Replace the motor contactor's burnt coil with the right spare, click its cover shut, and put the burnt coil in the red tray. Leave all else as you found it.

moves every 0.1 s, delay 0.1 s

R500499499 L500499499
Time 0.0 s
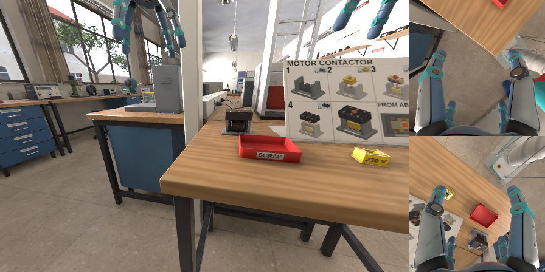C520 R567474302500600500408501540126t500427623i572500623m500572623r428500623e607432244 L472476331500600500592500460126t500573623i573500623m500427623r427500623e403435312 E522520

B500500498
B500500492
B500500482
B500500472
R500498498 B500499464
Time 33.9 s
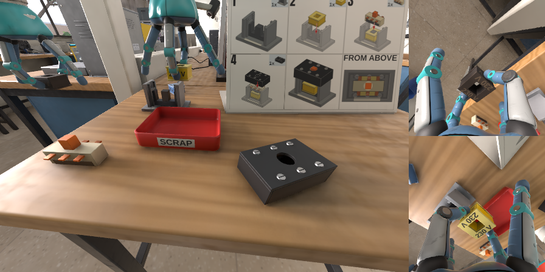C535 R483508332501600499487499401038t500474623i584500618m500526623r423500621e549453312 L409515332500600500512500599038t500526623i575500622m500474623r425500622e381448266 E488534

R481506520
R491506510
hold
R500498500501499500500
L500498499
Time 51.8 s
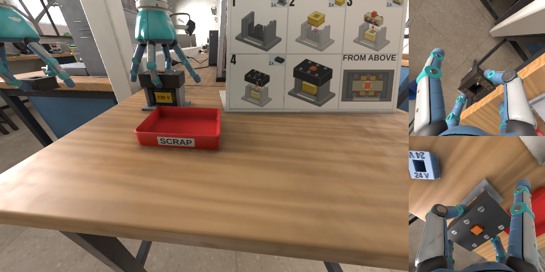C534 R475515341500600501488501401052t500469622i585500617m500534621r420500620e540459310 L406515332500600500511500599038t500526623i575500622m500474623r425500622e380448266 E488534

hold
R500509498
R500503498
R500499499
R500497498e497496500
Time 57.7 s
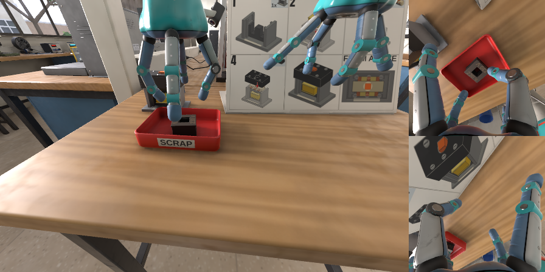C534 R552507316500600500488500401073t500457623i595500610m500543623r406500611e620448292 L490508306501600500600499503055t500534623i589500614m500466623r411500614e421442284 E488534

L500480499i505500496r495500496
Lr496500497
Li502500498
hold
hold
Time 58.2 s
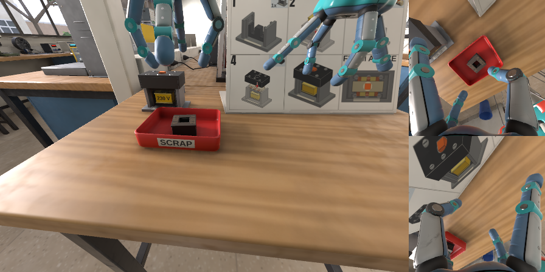C534 R552507316500600500488500401073t500457623i595500610m500543623r406500611e620448292 L490501306501600500600499503056t500535623i595500609m500466623r403500608e421440283 E488534

hold
hold
hold
hold
hold
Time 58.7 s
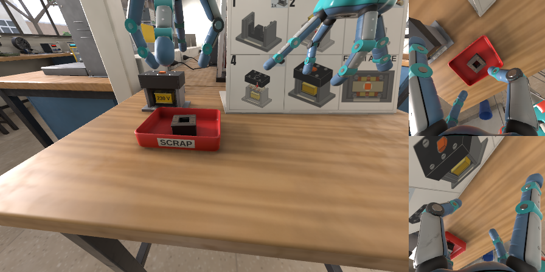C534 R552507316500600500488500401073t500457623i595500610m500543623r406500611e620448292 L490501306501600500600499503056t500535623i596500608m500466623r404500608e421440283 E488534

done
